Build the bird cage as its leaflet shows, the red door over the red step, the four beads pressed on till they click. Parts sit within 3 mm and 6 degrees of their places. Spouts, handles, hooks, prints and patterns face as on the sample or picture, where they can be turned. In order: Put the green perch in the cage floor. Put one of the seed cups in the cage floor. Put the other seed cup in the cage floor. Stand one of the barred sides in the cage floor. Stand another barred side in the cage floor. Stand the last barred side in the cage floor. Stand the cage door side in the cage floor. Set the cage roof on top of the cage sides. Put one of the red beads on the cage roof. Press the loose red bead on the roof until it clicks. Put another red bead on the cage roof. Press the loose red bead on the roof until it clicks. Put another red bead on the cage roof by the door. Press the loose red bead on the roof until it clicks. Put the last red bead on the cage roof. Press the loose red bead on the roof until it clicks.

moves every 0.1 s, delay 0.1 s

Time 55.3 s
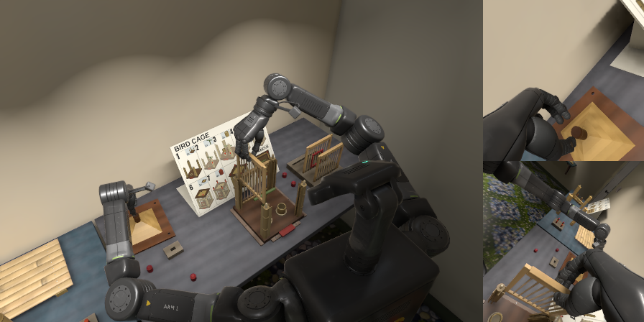C543 R500665431499600499419498441007t515535625i524557626m506557625r490543556l478542551e585652438 L394723427499600500534500406028t515475625i523432626m506432626r490460566l479461560e426692332

R502508499
hold
R502501500
hold
hold
R501505499
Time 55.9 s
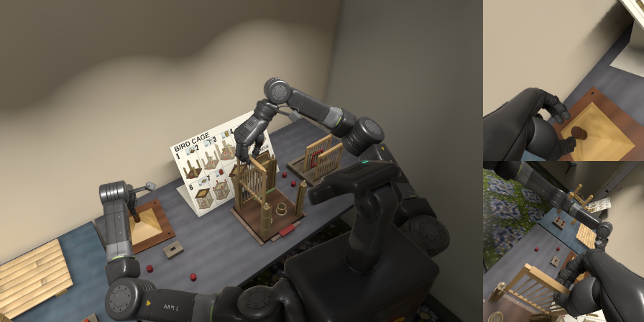C543 R500668431499600499419498441007t515535625i524557626m506557625r490543556l478542551e586654439 L394723427499600500534500406028t515475625i523432626m506432626r490460566l479461560e426692332

R501513499e504506502
R502527499e506515505
R502538500e509521506
R502546500e510527506
R502548499e510527505
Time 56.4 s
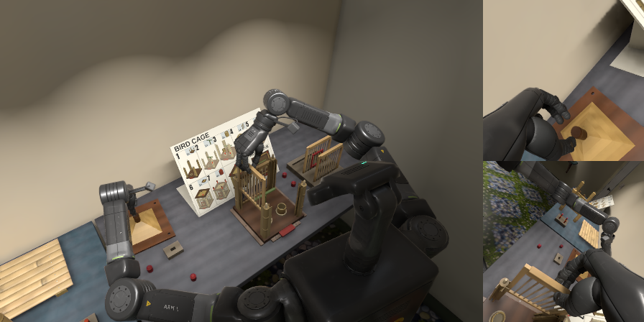C543 R500679431499600499419498441007t515535625i524557626m506557625r490543556l478542551e588659440 L394723427499600500534500406028t515475625i523432626m506432626r490460566l479461560e426693332

R502549498e508528504
R501548499e507528503
R501543500e505525502
R501537500e504521501
R502526499e503514501
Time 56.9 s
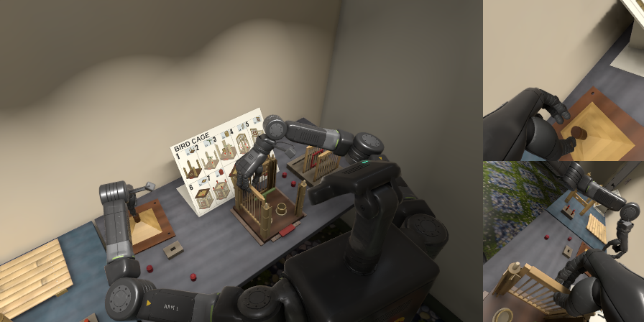C543 R500702431499600499419498441007t515535625i524557626m506557625r490543556l478542551e592672442 L394723427500600500534500406028t515475625i523432626m506432626r490460566l479461560e426692332

R502515499500500501500
R502507499
hold
hold
hold
Rt501508498i499496499m500496499
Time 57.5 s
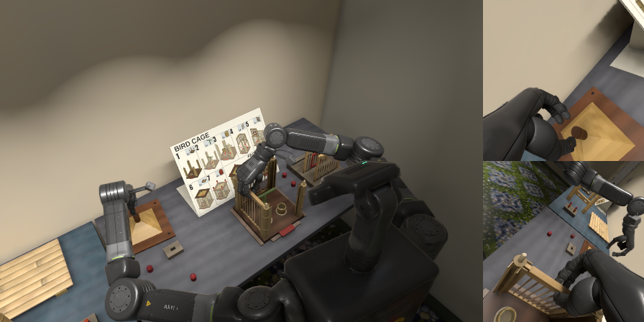C543 R500708431498600499419498441007t515535624i524557626m506557625r490543556l478542551e594676443 L394723427499600500534500406028t515475625i523432626m506432626r490460566l479461560e426693332

R501499500t499500500i500499500m500499500
Rt500499500i500501500m500501500
Rt500499500i500502500m500502500
R501499499t500499500i500503500m500503500
R501498499t500498500i500503500m500503500
R502493499t500493499i500507499m500507499r500499504l501498502
R504487501500501500500t500499500i500502500m500501500l501497503
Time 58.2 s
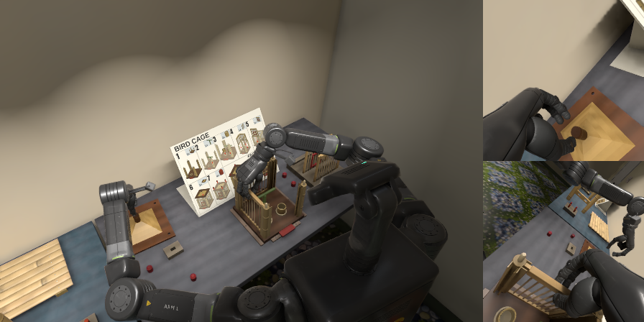C543 R500708431498600499419498441013t515532625i524560626m506560626r490543556l478542551e593676443 L394723427499600500534500406028t515475625i523432626m506432626r490460566l479461560e426693332

R510479505500504500500t500498500i500503500m500503500r500497505l500498505
R517476511500509500500i500501500r500499505
R527482518500514500500r500499505
R534491522500518500500r500500504l501500502e540493501
R538497525500520500500
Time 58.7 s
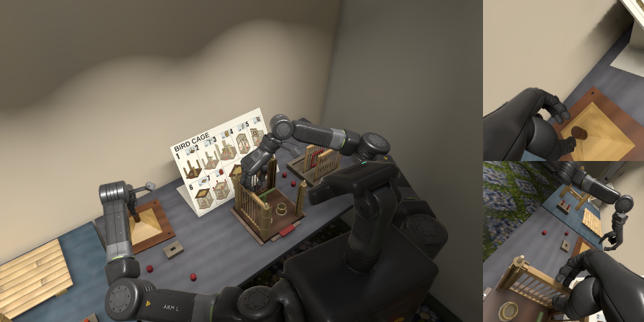C543 R505700435498600499414498450021t515529625i524564626m506565625r490540563l478539556e599673443 L394723427500600500534500406028t515475625i523432626m506432626r490460566l479461560e426693332

R539498526500520500500l501500502
R539500526500520500500r500500501l500500502
R538499527500521499500
R539498527500521499500
R539498526500521499500e536495491
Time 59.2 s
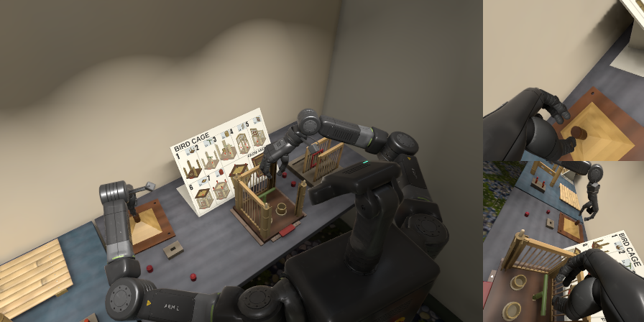C543 R523700447498600499402498481021t515529625i524565626m506565625r490540566l479539559e621672442 L394723427500600500534500406028t515475625i523432626m506432626r490460566l479461560e427692332

R539499526501520500500e536494489
R539499527501521500500
R539498526500520500500
R539499526500520499500
R539499526500520499500
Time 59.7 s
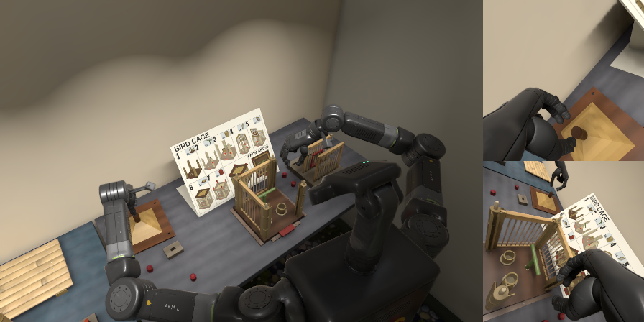C543 R541699460498600500401498516021t515529625i524565626m506565625r490540566l479539559e638670437 L394722427499600500534500406028t515475625i523432626m506432626r490460566l479461560e426692332

R539499527500521499500
R538498526500521500500
R538498526500521500500
R539498526501521500500
R539499526501521499500e516498489
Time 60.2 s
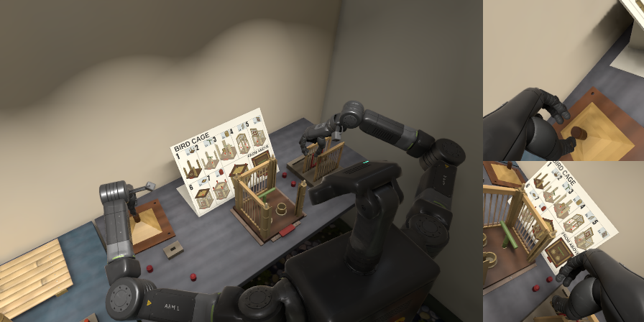C543 R559699473499600500413499549021t515529625i524565626m506565625r490540566l479539559e649670430 L394723427499600500534500406028t515475625i523432626m506432626r490460566l479461560e426693332

R539499526500521499500e515496489
R537499526500520499500
R534498523500518500500
R529500519500515499500
R519503512500510500500
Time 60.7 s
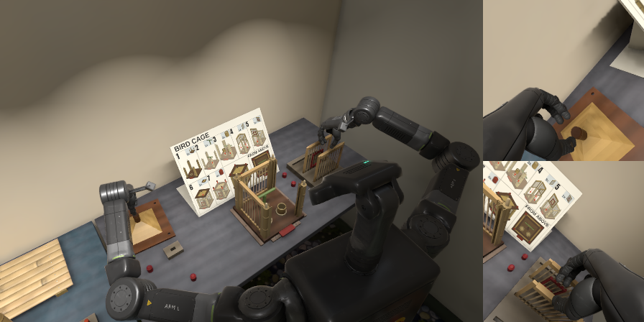C543 R577699486500600500434500575021t515529625i524565626m506565625r490540566l479539559e656670426 L395722427499600500534500406028t515475625i523432626m506432626r490460566l479461560e426693332

R511506507500506500500
R504505502
hold
R500499499
hold
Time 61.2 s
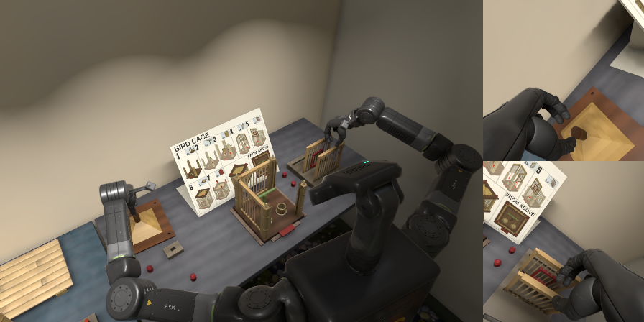C543 R582701490500600500442500581021t515529625i524565626m506565625r490540566l479539559e658670424 L395723427499600500534500406028t515475625i523432626m506432626r490460566l479461560e426693332

hold
hold
R500499499
R499499499
hold
R499499498
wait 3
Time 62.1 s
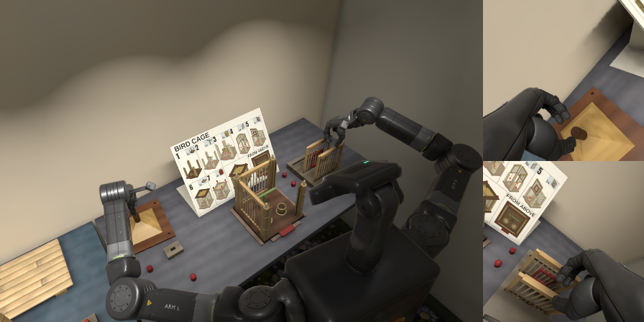C543 R582701490500600500441500581021t515529625i524565626m506565625r490540566l479539559e657670425 L395723427499600500534500406028t515475625i523432626m506432626r490460566l479461560e426693332

R501503500
R501509500
R501518500
R501523500t500504500i500497500m500497500
R501521500501500499500t500506500i500494500m500495500
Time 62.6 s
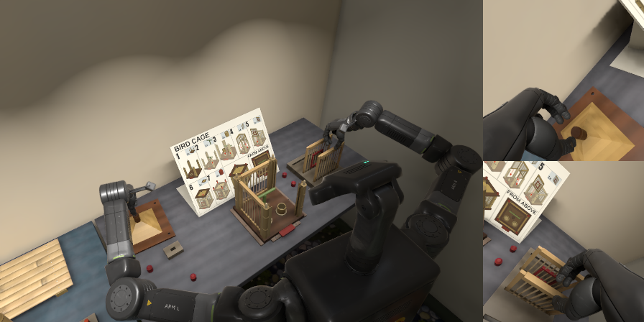C543 R582706490500600500441500581021t515529625i524565626m506565625r490540566l479539559e658671424 L395723427499600500534500406028t515475625i523432626m506432626r490460566l479461560e426693332

R501515499t500506500m500495500
R500507499t500506500i500494500m500494500
Rt500506500i500494500m500494500
Rt500502499i500498499m500499499
Rt501508497i499497498m500498498r500500499
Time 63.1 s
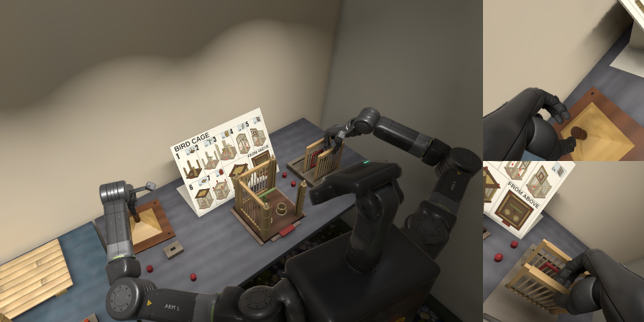C543 R582711490501600501441500581009t515534626i524558626m507558626r490540566l479539559e658673424 L395722427499600500534500406028t515475625i523432626m506432626r490460566l479461560e426693332

Rt502514495i498495498m499496497r500500497l500500498
Rt502517494i498493497m499493497l501500497
Rt502515495r500500497
Ri499492497r500500497l501501497
Rr500500497
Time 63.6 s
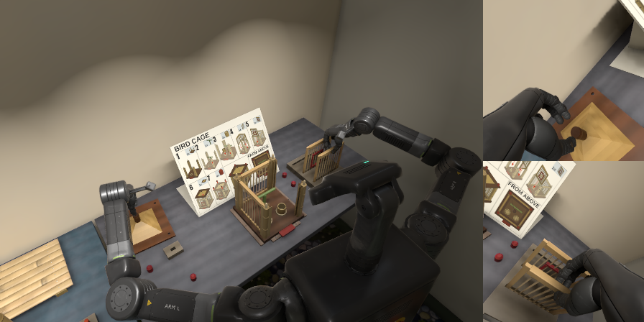C543 R582711490501600501441500581007t515536624i523558625m506558625r490540563l479539556e658674424 L395723427499600500534500406028t515475625i523432626m506432626r490460566l479461560e426693332

R501496499r500500497l500500498
R500490499r500500497l500500498
R499478498500499501500
R496465496500496500500r500501497l500501498
R491455493500491500500e492485506
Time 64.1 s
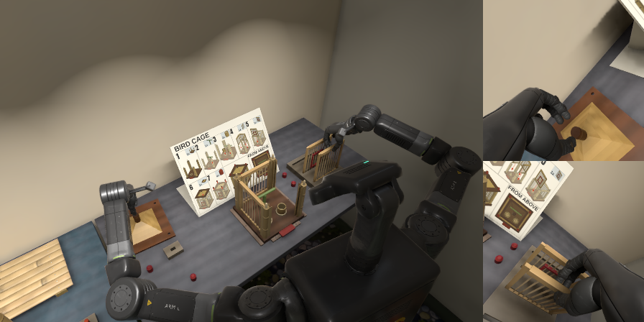C543 R582707490500600500441500581007t515536624i524558625m506558625r490540559l479540553e658673424 L395723427499600500534500406028t515475625i523432626m506432626r490460566l479461560e426693332

R485453489500486500500
R481456486500483500500r499501499l500501499
R480460484500481500500
R479462484500480500500
R480463484500479500500r500502499
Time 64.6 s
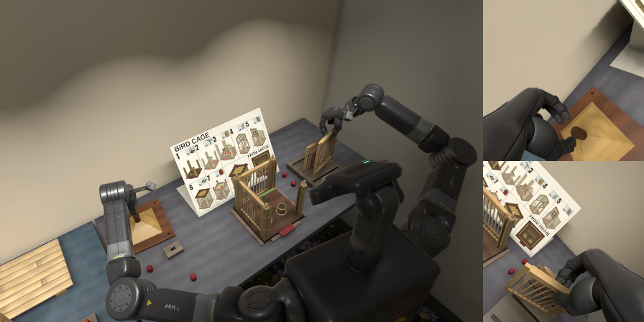C543 R574686485500600501422500563007t515536624i524558625m506558625r490542557l478541551e653667428 L394723427499600500534500406028t515475625i523432626m506432626r490460566l479461560e427692332

R479464484500479500500
R479468484500480500500
R479471484500481500500
R480475484500480500500e480487509
R480477484500480501500
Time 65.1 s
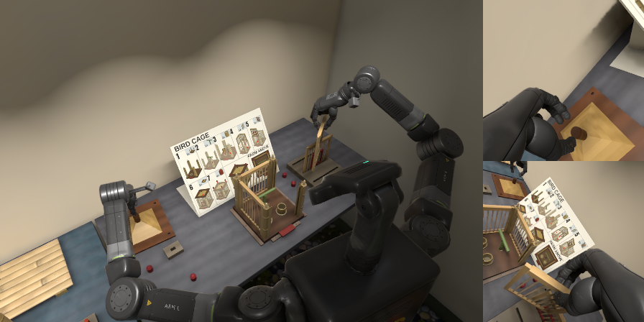C543 R564671477500600501406500534007t515536624i524558625m506558625r490543556l478541551e644661433 L394723427499600500534500406028t515475625i523432626m506432626r490460566l479461560e427692332

R480481484500480501500
R480485484500480500500
R480488484500480500500
R479489484500480500500
R479491484500480500500
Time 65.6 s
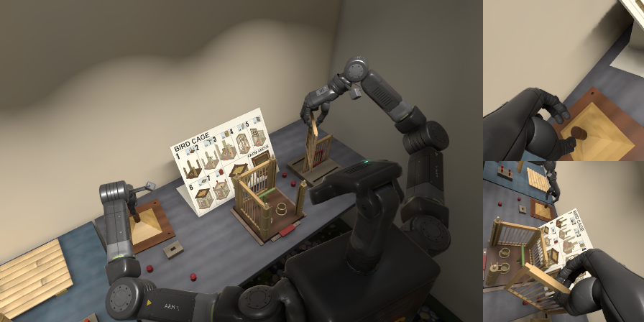C543 R554664470499600501400499500007t515536624i524558625m506558625r490543556l478541551e633657437 L394723427499600500534500406028t515475625i523432626m506432626r490460566l479461560e427692332

R480490484500480500500
R480491484500480500500
R480490484499480500500
R480490484499480500500e472491503 Le499500501
R481491484500481501500
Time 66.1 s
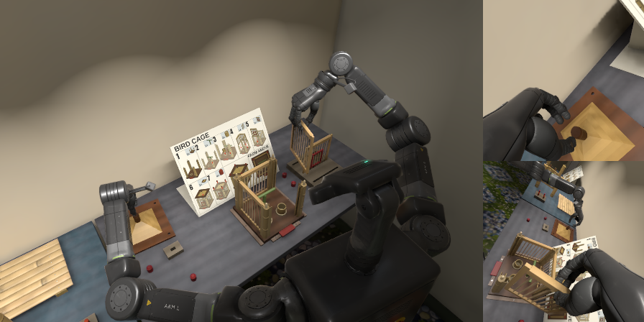C543 R543659463499600500406499467007t515536624i524558625m506558625r490543556l478541551e620655440 L394723427499600500534500406028t515475625i523432626m506432626r490460566l479461560e427692332

R481492484500481501500
R484496486500484500500
R487504490500487500500
R493512494500492500500
R497516496500495500500
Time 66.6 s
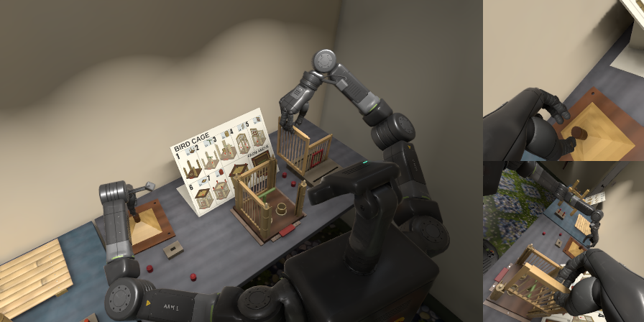C543 R535659456499600500418499443007t515536624i524558625m506558625r490543556l478541551e609652440 L394723427499600500534500406028t515475625i523432626m506432626r490460566l479461560e426692332

R501513498
hold
hold
R501499499
hold
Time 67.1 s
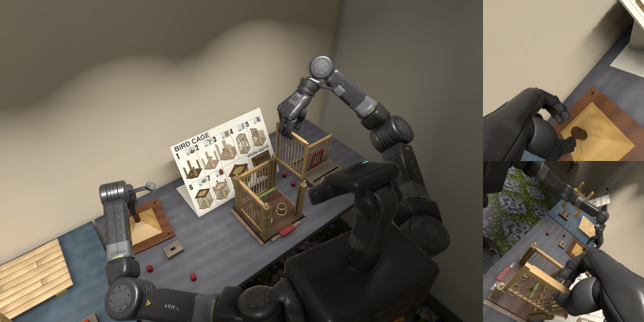C543 R534663456499600500419499441007t515536624i524558625m506558625r490543556l478541551e609655441 L394723427499600500534500406028t515475625i523432626m506432626r490460566l479461560e426692332

hold
Rt501514495
R502499500
R503499500
hold
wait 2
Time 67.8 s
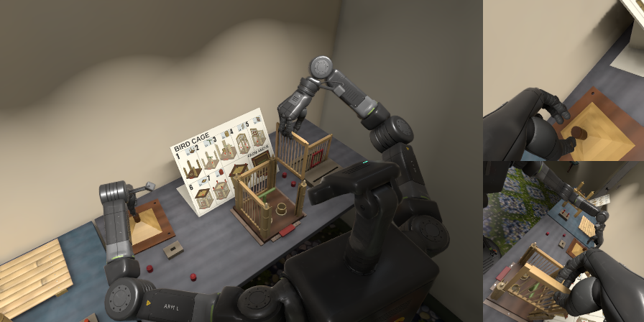C543 R534663456499600500419499441007t514536624i524558625m506558625r490543556l478541551e609655441 L394723427499600500534500406028t515475625i523432626m506432626r490460566l479461560e426692332

R501500499500501501500
R500502499500501502500
R501506500
R501509500
R501509500
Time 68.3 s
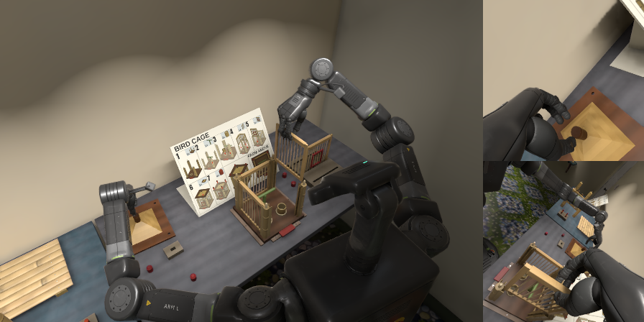C543 R534665456497600500419498442007t514536624i524558625m506558625r490543556l478541551e610656441 L394723427499600500534500406028t515475625i523432626m506432626r490460566l479461560e426692332

R501508499
hold
R502501499
hold
hold
R502505499
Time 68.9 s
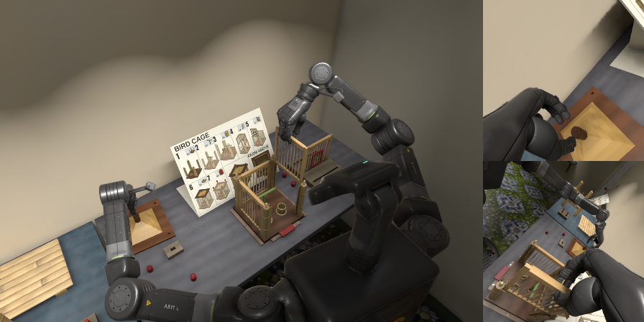C543 R534668456497600500419498442007t514536624i524558625m506558625r490543556l478541551e611659442 L394723427499600500534500406028t515475625i523432626m506432626r490460566l479461560e426692332

R502513499e507506500
R502527499
R501538500
R501546500
R502549500
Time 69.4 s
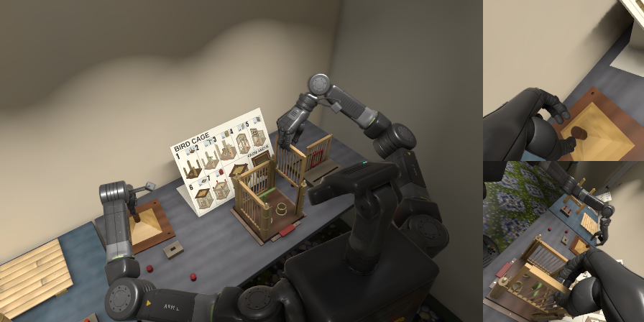C543 R534679456497600500419498442007t514536624i524558625m506558625r490543556l478541551e614663442 L394723427499600500534500406028t515475625i523432626m506432626r490460566l479461560e426692332

R502549499e513526499
R502548499e510523499
R501544499e509520498
R501537499
R501526499
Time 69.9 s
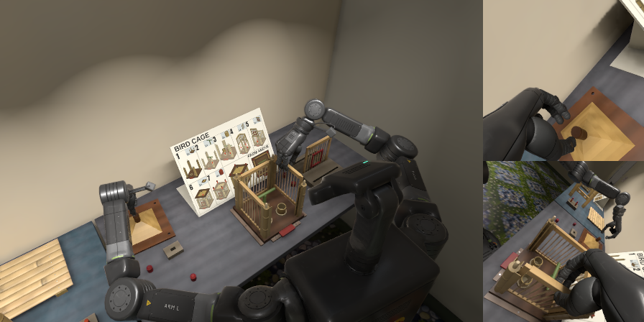C543 R534702456497600500419498442007t514536624i524558625m506558625r490543556l478541551e619675442 L394723427499600500534500406028t515475625i523432626m506432626r490460566l479461560e426692332

R501516499
R502507499
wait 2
R501500500
hold
Rt501507498i499496499m500496499
Rt499500500i500499500m500499500
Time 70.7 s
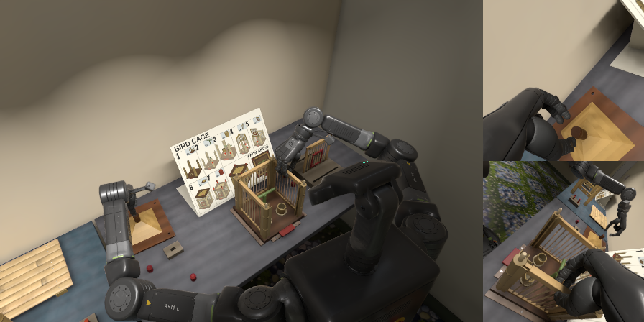C543 R534708456497600500419498442009t514535624i524558625m506559625r490543556l478541551e620679442 L394723427499600500534500406028t515475625i523432626m506432626r490460566l479461560e426692332

R501499500t500499500i500501500m500501500
Rt500499500i500502500m500502500
Rt500499500i500503500m500503500
Rt500498500i500503500m500503500
R501495499t500494500i500506500m500506500r500498503l500499502
R502490499m500504500r500497504l500498505
R503483501500503500500t501497500i500502500m500502500r500498507
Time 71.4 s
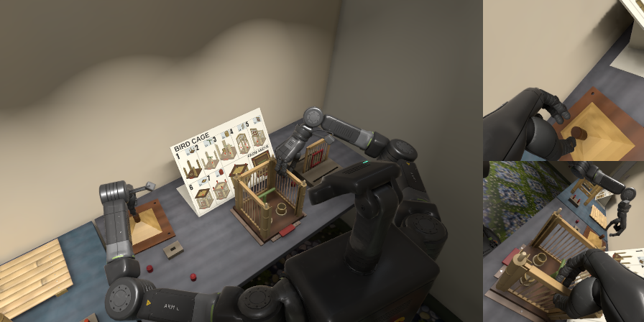C543 R534707456497600500419498442019t514530625i524564625m506564625r490542557l478541552e620679442 L394723427499600500534500406028t515475625i523432626m506432626r490460566l479461560e426692332

R506478506500506500500r500499505
R511478511500511500500r500499503l501500502
R515487516500515500500r500500502l501500502
R517495518500519500500r500500502
R519498520500520500500r500500502l500500502e520496495
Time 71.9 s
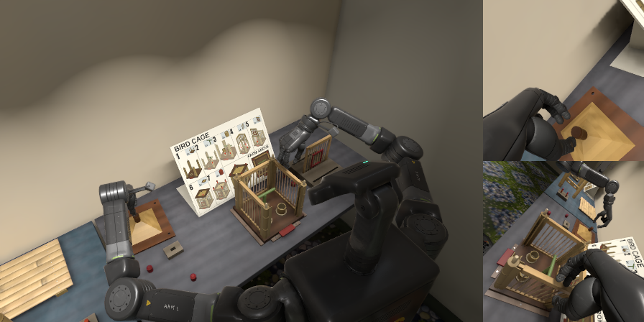C543 R538700461498600501410498455021t515529625i524565625m506565625r490540564l479539557e623676441 L394723427499600500534500406028t515475625i523432626m506432626r490460566l479461560e426692332

R519498521500521500500r500500502l500500502e521495494
R519498521501520500500
R518499520500520500500
R519499521500521500500
R519499521500521500500
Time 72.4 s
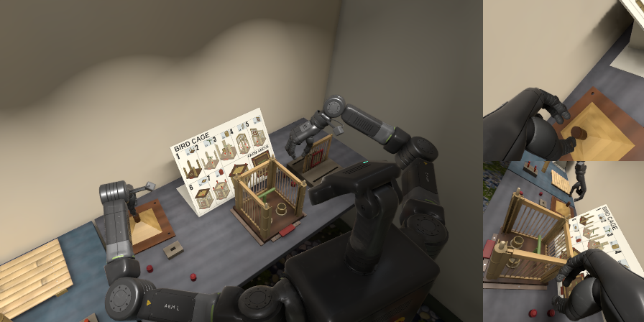C543 R546700471498600501401498488021t515529625i524565625m506565625r490540566l478539560e633674439 L394723427499600500534500406028t515475625i523432626m506432626r490460566l479461560e426692332

R519499521501521499500
R519499521500520499500
R518498521500521500500
R518498521500521500500
R518498521500521500500e510494495
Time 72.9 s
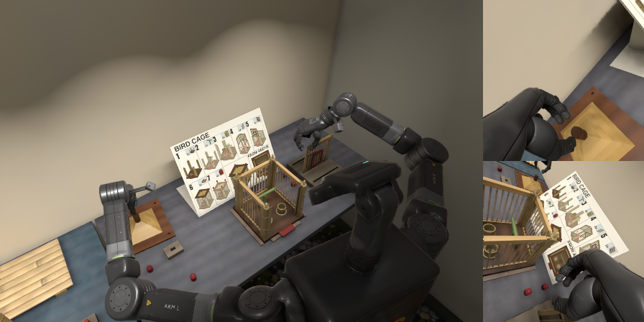C543 R555699482499600501403499523021t515529625i524565625m506565625r490540566l478539560e639673436 L394723427499600500534500406028t515475625i523432626m506432626r490460566l479461560e426692332

R519499521500520500500
R519499521500521500500
R519499521500521500500
R518499521500521500500
R518498521500520500500
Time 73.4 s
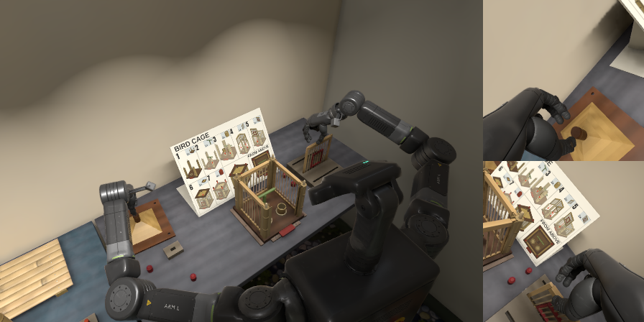C543 R564699492500600500416499555021t515529625i524565625m506565625r490540566l478539560e644672434 L395722427499600500534500406028t515475625i523432626m506432626r490460566l479461560e426692332

R518498521500521499500
R517498519500519499500
R515499516500517500500
R511501512501512500500
R508505507501508500500
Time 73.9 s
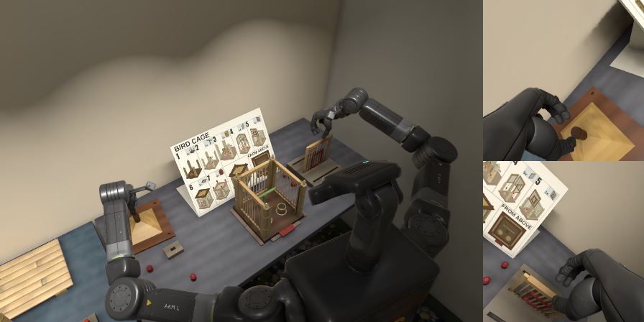C543 R571699502500600500437500578021t515529625i524565625m506565625r490540566l478539560e644671434 L394723427499600500534500406028t515475625i523432626m506432626r490460566l479461560e426692332

R504506503
hold
R500500499500500500500
hold
hold
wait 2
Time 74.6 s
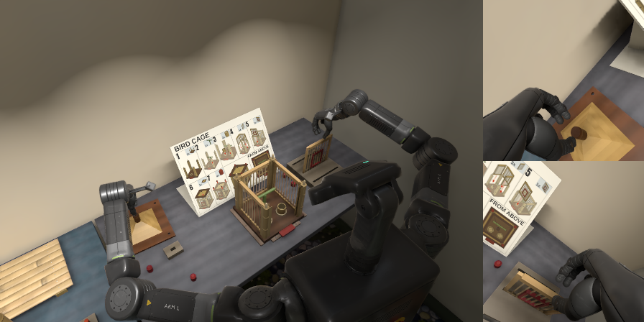C543 R573701503500600500441500581021t515529625i524565625m506565625r490540566l478539560e644671434 L395723427499600500534500406028t515475625i523432626m506432626r490460566l479461560e426692332

hold
R500498499
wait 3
R501504499
R501510499
R501518499
R501522499t500504500i500497500m500497500e502505499
R501521499t500506500i500495500m500495500
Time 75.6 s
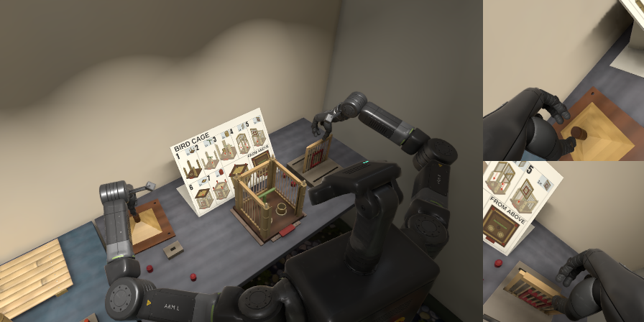C543 R572704503500600500441500581021t515529625i524565625m506565625r490540566l478539560e645673433 L394723427499600500534500406028t515475625i523432626m506432626r490460566l479461560e426692332

R501515499i500495500m500495500
R500509499t500505500i500494500m500495500
R500503499t500505500i500494500m500495500
Rt500500499i500498500m500495500
Rt500505498i499498499m500498499
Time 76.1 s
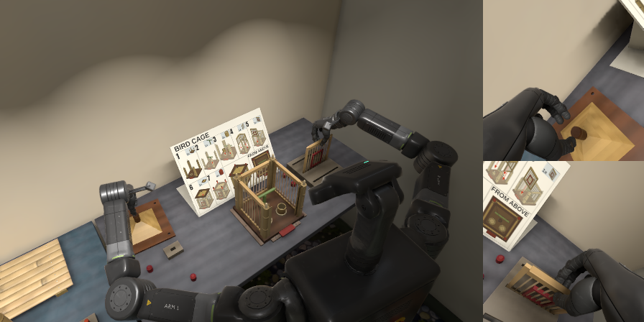C543 R573711503500600500441500581010t515534625i524558626m506559626r490540566l478539560e646674433 L395723427499600500534500406028t515475625i523432626m506432626r490460566l479461560e426692332

Rt501511496i498496498m500497498r500500498l501500498
Rt502517495i498494498m500496497r500500497
Rt502516495i499493498m500494497l501500497
Ri499493497r500500497
Ri499492497r500500497l501500498
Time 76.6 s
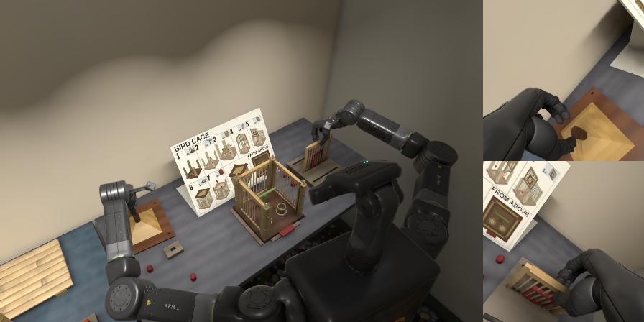C543 R572712503500600500441500581008t515536624i524558626m507558625r490540564l479539557e645674433 L395723427499600500534500406028t515475625i523432626m506432626r490460566l479461560e426692332

R501495499r500500497l500500498
R500489499
R499477496r500500497l500500498
R496465491
R491455483r500501497l500501498
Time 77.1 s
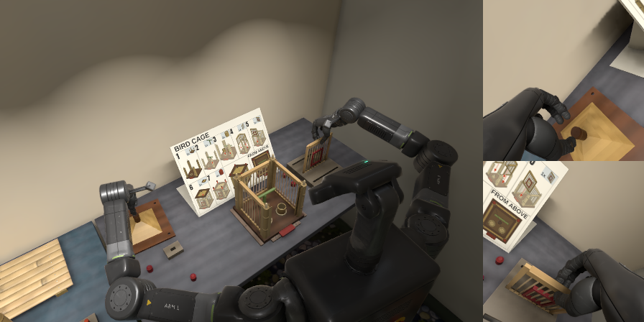C543 R572708503500600500441500581007t515536624i524558625m507558625r490540560l479539554e645673433 L395723427499600500534500406028t515475625i523432626m506432626r490460566l479461560e426692332

R486452474
R482453467e494480502
R480456463r499501499l500501499e494478501
R479457461
R479458460
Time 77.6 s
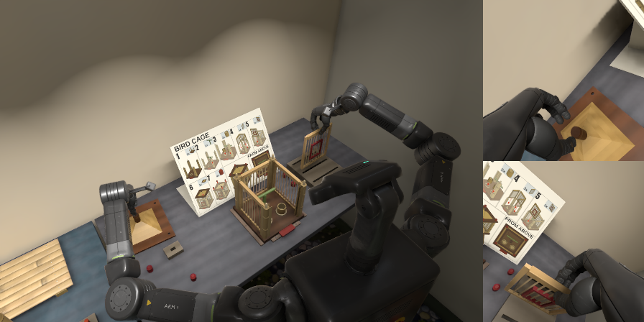C543 R566687491500600501441500581007t515536624i524558625m507558625r490541557l478541552e644665433 L395723427499600500534500406028t515475625i523432626m506432626r490460566l479461560e426692332

R479460460r500501499l500501499
R478462458
R476465456
R475469453
R474474452e480478502
